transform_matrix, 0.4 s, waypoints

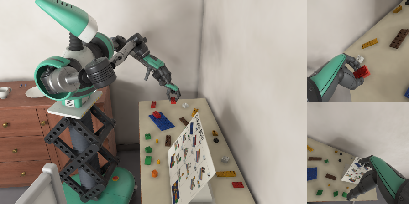R 428 41 1137, 0 0 -100, 100 0 0, 96, tips 15 -12 123, 21 106 124, 4 106 125, -13 107 122, -28 104 102. L 431 477 779, 0 0 -100, -96 -28 0, 25, tips 15 -27 124, 23 -67 125, 6 -67 125, -10 -40 63, -21 -39 57. Base. Camera 719 -1123 1700, -23 84 -50, 97 25 -2
right matrix: 0.000 1.000 0.000 0.428 1.000 0.000 -0.004 0.041 -0.004 0.000 -1.000 1.137; gripper: 0.096; thumb: 0.015 -0.012 0.123; index: 0.021 0.106 0.124; middle: 0.004 0.106 0.125; ring: -0.013 0.107 0.122; little: -0.028 0.104 0.102
left matrix: 0.276 -0.961 -0.001 0.431 -0.961 -0.276 0.002 0.477 -0.002 0.000 -1.000 0.779; gripper: 0.025; thumb: 0.015 -0.027 0.124; index: 0.023 -0.067 0.125; middle: 0.006 -0.067 0.125; ring: -0.010 -0.040 0.063; little: -0.021 -0.039 0.057
base: 0.000 0.000 0.000

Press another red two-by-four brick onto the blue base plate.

right matrix: 0.000 1.000 0.000 0.429 1.000 0.000 -0.005 0.041 -0.005 0.000 -1.000 1.137
left matrix: 0.425 -0.905 -0.002 0.483 -0.905 -0.425 -0.002 0.398 0.001 0.003 -1.000 0.791; gripper: 0.010; thumb: 0.020 -0.065 0.107; index: 0.021 -0.044 0.117; middle: 0.005 -0.047 0.117; ring: -0.010 -0.040 0.058; little: -0.020 -0.040 0.055
